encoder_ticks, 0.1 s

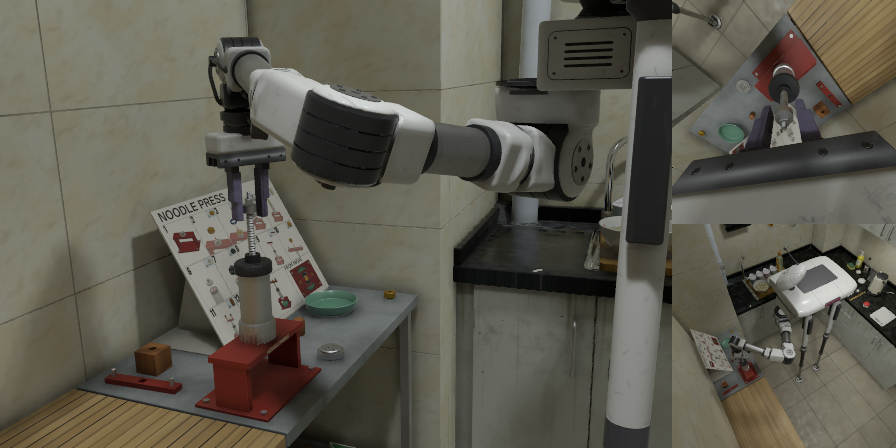R joints -70 98 73 114 75 102 163, 660 87 298, 1 0 -100, 50 87 0, 31. Torso joints 654. Base. Camera 126 920 501, 41 -88 -23, -91 -42 -4
1255,3168,2877,3344,2905,3205,3899,31,654,0,0,2048

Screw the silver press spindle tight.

1253,3171,2879,3345,2903,3201,3861,36,654,0,0,2048
